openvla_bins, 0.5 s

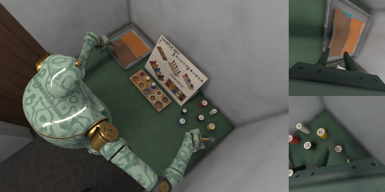R 362 263 1024, 57 17 80, 20 92 -34, 51. L -243 -353 1219, 42 -1 91, 69 -65 -33, 45. Base. Camera 1164, -1 -34 -94

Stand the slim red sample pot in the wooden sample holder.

130 133 138 127 129 130 117 128 128 128 128 128 128 104 128 128 128
